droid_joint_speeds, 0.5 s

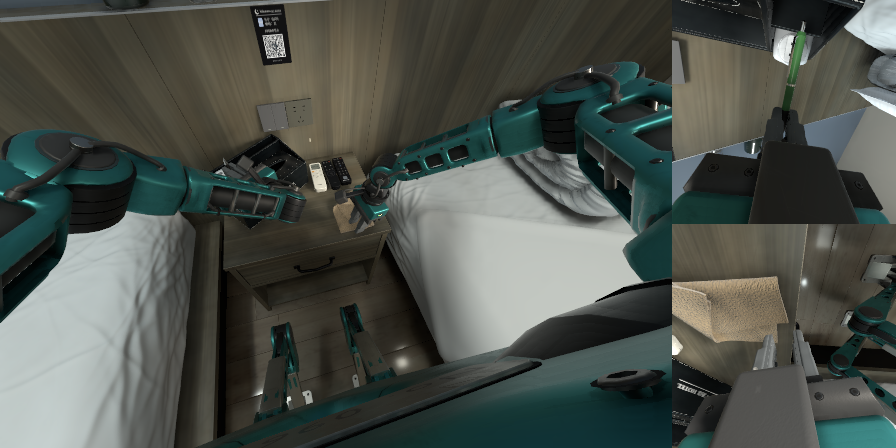R joints 80 37 -123 86 -89 39 -55, 456 -177 52, 5 23 -97, -97 -21 -10, 24. L joints 79 -2 -132 68 22 -101 -45, 593 122 207, 80 60 -9, -60 80 -1, 8. Torso joints 29. Camera 109 -19 592, 55 -15 -82, -26 -96 0

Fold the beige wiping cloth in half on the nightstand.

[-0.15, -0.08, 0.01, -0.20, 0.04, -0.08, -0.11, 0.83, -0.62, -0.12, 0.26, -0.77, -0.53, 0.28, -0.09, 1.00, 0.001]
